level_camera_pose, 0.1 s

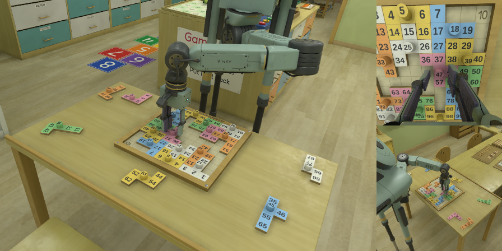R -4 562 811, 0 100 0, -85 0 53, 40. Base. Camera 603, 4 56 83, 100 -8 0
R499640453500600500415500553040 B500500500

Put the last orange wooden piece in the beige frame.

R497637454500600500417500556040
